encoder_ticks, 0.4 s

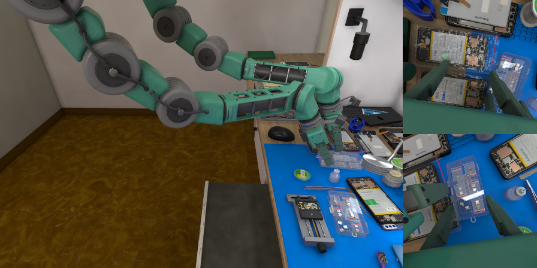R joints -30 26 8 53 2 -72 -124, 615 43 23, 52 -2 -86, -2 -100 1, 66. L joints -11 26 18 43 16 -78 -146, 662 135 28, 36 3 -93, 0 -100 -4, 88. Torso joints 316. Base. Camera 336 -657 552, -17 81 -55, 98 18 -4
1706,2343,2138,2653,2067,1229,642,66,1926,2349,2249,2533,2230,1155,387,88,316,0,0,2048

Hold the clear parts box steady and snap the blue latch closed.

1710,2337,2140,2659,2077,1234,626,79,1936,2342,2254,2540,2241,1151,373,88,317,0,0,2048
